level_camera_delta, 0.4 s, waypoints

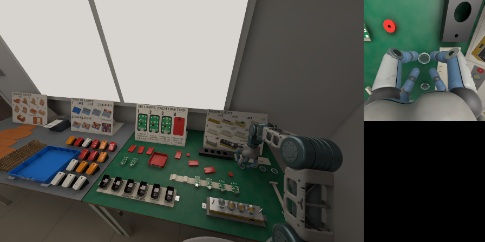R 399 664 489, 0 100 0, 82 0 57, 44, tips 0 -32 157, 32 0 158, 0 32 157, -31 0 158. Base. Camera 711, 0 57 82, 100 0 0

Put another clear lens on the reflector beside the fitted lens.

R500524500500500500501t500500500i500500500m500500500r500500500 B500500500
